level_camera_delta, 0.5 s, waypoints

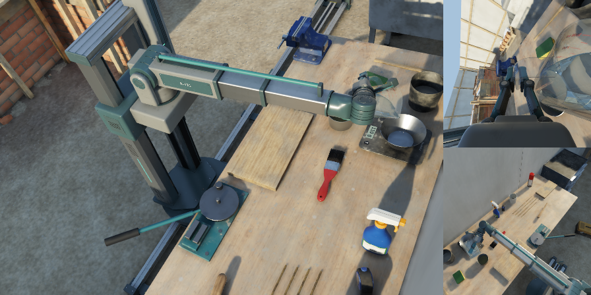R 303 1048 1035, 24 33 91, 42 81 -40, 8. Camera 2161, -15 78 60, 98 18 0

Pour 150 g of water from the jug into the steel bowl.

R502496496502500503492
